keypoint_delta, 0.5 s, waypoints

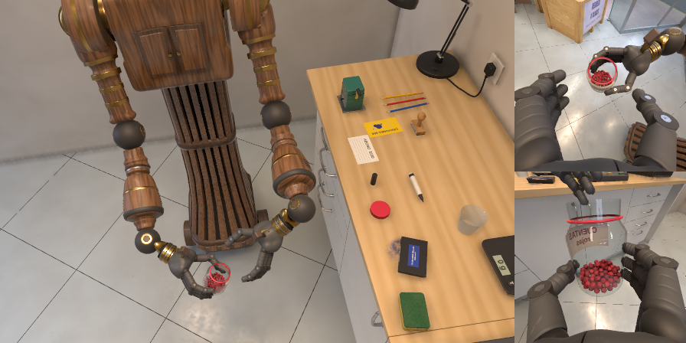R -214 1178 516, 84 33 -43, -41 -12 -90, 63, tips 0 -42 145, 23 39 147, 0 39 147, -23 38 147. L -130 1093 540, -77 54 -35, -50 -17 85, 100, tips 0 60 145, 23 -58 147, 0 -58 147, -23 -58 147. Camera 1165, -6 79 62, 100 7 0

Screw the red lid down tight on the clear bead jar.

R500500500494498487506501514t500536490i500479496m500479496r500478496 L531492519507508483511509504t500493500i500503500m500503500r500503500
